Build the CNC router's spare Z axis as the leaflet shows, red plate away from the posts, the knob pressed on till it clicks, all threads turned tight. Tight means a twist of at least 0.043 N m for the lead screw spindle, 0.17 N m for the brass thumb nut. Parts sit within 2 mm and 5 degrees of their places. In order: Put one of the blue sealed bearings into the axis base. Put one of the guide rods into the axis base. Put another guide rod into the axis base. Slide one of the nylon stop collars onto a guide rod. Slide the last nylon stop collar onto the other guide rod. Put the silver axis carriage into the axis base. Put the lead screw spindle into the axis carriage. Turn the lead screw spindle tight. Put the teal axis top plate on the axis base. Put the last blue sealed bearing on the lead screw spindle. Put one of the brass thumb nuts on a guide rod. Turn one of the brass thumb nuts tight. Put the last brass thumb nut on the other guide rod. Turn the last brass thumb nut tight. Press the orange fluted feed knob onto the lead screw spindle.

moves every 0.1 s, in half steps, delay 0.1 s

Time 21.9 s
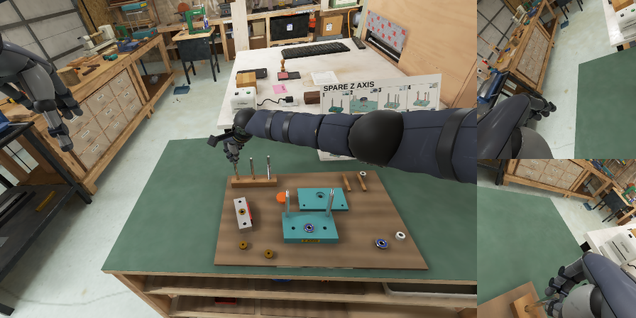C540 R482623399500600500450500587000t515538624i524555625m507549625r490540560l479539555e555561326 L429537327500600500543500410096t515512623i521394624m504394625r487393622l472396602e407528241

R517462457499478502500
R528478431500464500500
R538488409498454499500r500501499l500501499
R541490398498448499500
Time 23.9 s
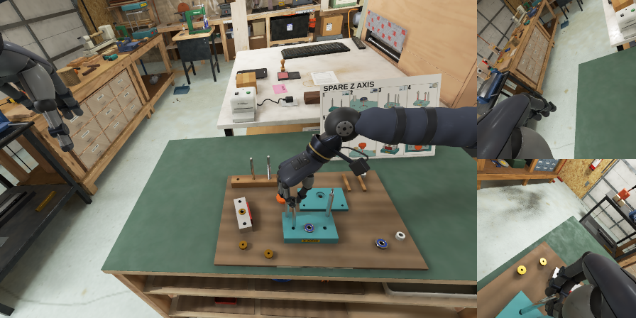C540 R523617343500600500401500484000t515538624i524555626m507548625r490542558l479541552e620564322 L429537326500600500543500410096t515512623i521394624m504394625r487393622l472396602e407528241

hold
R500500500
R499502502
R497504501
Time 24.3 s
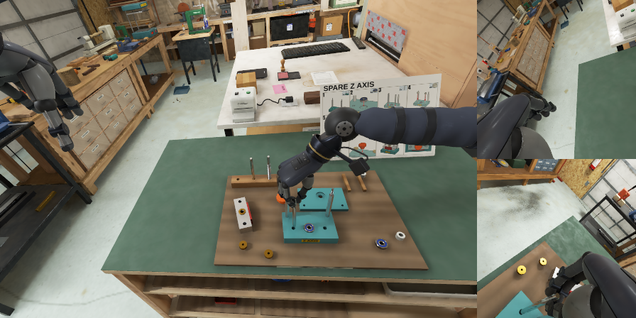C540 R522618343500600500401500484000t515538624i524555626m507548625r490542558l479541552e620564323 L430537326500600500543500410096t515512623i521394624m504394625r487393622l472396602e407528241

R498504499
R500502500
hold
hold
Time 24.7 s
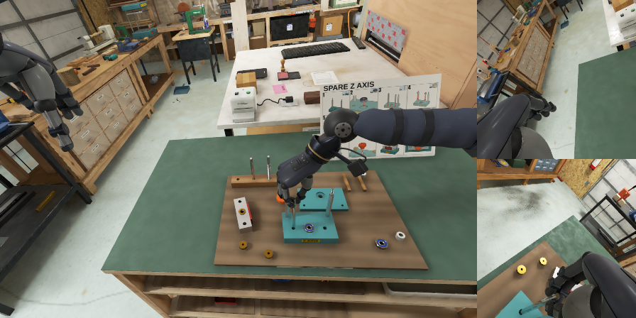C540 R522618343500600500401500484000t515538624i524555626m507548625r490542558l479541552e620565322 L429537326500600500543500410096t515512623i521394624m504394625r487393622l472396602e407528241

hold
R500500500
R500504500
R500506500
R500506500t502507498m499500500
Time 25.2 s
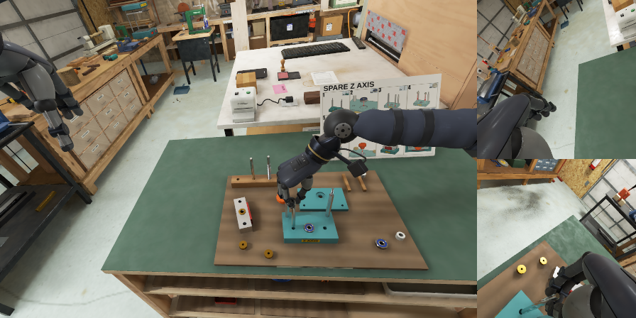C540 R522619343500600500401500485000t515538624i524555626m507548625r490542558l479541552e619565322 L429537326500600500543500410096t515512623i521394624m504394625r487393622l472396602e407528241

R500506500
hold
R501504498
R500504500
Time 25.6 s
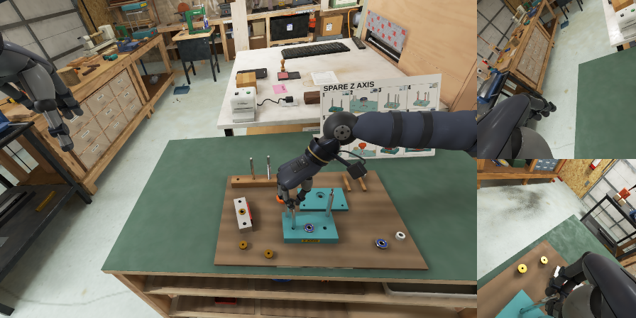C540 R522620343500600500401500484000t515538624i524555626m506549625r490542558l479541552e619565322 L429537327500600500543500410096t515512623i521394624m504394625r487393622l472396602e407528241

R500504500
R500504500
R500506500
R502508501
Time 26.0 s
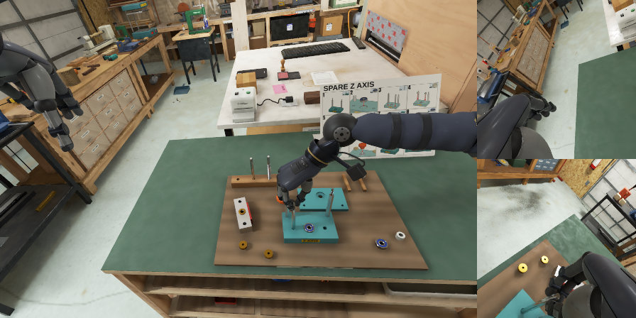C540 R522621343500600500401500484000t515538624i524555626m506549625r490542558l479541552e619566322 L429537326500600500543500410096t515512623i521394624m504394625r487393622l472396602e407528241

R504510501
R504510501
R502510501
R500510500
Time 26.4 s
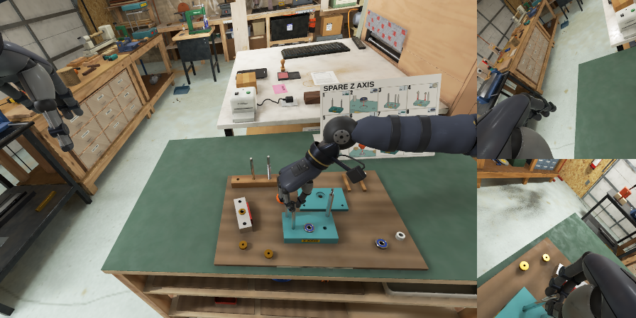C540 R523624343500600500401500485000t515538624i524555626m506549625r490542558l479541552e619567321 L429537326500600500543500410096t515512623i521394624m504394625r487393622l472396602e407528241

R500510500
R500510500
R500508500
hold
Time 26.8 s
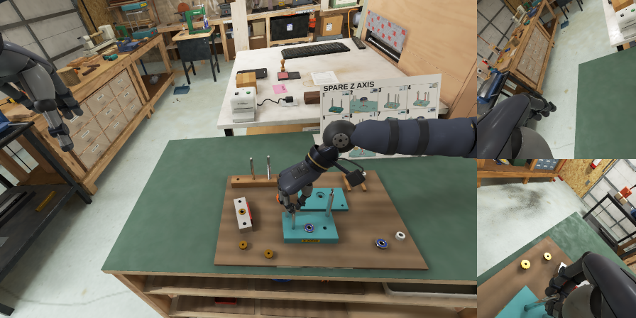C540 R523626343500600500401500484000t515538624i524555626m506549625r490542558l479541552e619567321 L429537326500600500543500410096t515512623i521394624m504394625r487393622l472396602e407528241

hold
Rt500505498i499495498
R500498500t500502499i500498499
Rt500499500i500501500m500501500
Rt501498500i500503500m500503500
